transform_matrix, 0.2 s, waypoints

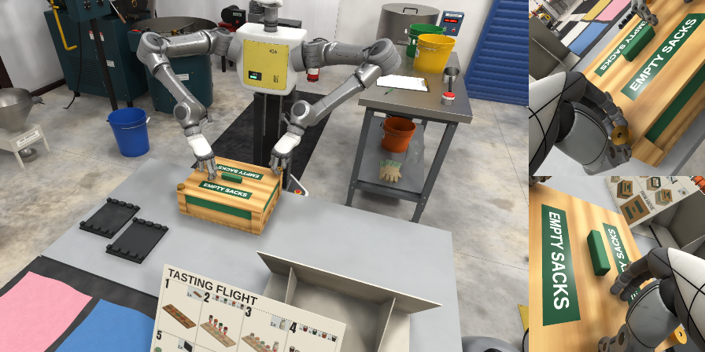R 732 -24 128, 1 1 -100, 65 76 1, 57, tips 13 13 133, 26 86 135, 7 87 135, -11 43 71. L 627 232 132, 0 1 -100, -93 36 0, 19, tips 16 -33 134, 26 -68 136, 7 -67 135, -11 -46 60. Base. Camera 1699 489 918, -77 -23 -60, -30 95 2
right matrix: -0.761 0.649 0.007 0.732 0.649 0.761 0.007 -0.024 -0.001 0.010 -1.000 0.128; gripper: 0.057; thumb: 0.013 0.013 0.133; index: 0.026 0.086 0.135; middle: 0.007 0.087 0.135; ring: -0.011 0.043 0.071
left matrix: -0.365 -0.931 0.005 0.627 -0.931 0.365 0.005 0.232 -0.006 -0.002 -1.000 0.132; gripper: 0.019; thumb: 0.016 -0.033 0.134; index: 0.026 -0.068 0.136; middle: 0.007 -0.067 0.135; ring: -0.011 -0.046 0.060
base: 0.000 0.000 0.000

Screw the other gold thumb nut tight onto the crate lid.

right matrix: -0.757 0.653 0.012 0.733 0.653 0.757 0.010 -0.025 -0.003 0.015 -1.000 0.127; gripper: 0.056; thumb: 0.013 0.015 0.134; middle: 0.007 0.086 0.135
left matrix: -0.730 -0.684 0.005 0.627 -0.684 0.730 -0.006 0.231 0.001 -0.008 -1.000 0.132; gripper: 0.004; thumb: 0.016 -0.051 0.128; index: 0.024 -0.058 0.132; middle: 0.006 -0.060 0.132; ring: -0.012 -0.046 0.060
